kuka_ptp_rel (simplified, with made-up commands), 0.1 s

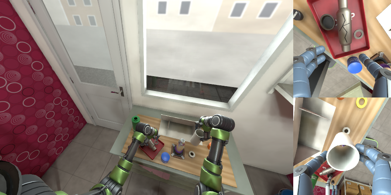R joints 18 11 120 21 -96 153, 522 -328 316, 0 -2 -100, -95 -30 1, 56, tips 0 -37 145, 12 36 147, -12 37 146. L joints -22 9 95 25 -73 139, 519 -3 164, 0 0 -100, 47 -88 0, 75, tips 0 47 146, 12 -45 147, -12 -45 147. Torso joints 788. Base. Camera 118 5 982, 75 6 -66, 8 -100 0

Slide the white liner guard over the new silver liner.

R: PTP_REL {A1 -2.31, A2 1.03, A3 1.55, A4 -1.00, A5 -2.05, A6 1.89}
R: GRIP(41.4)
L: GRIP(75.7)
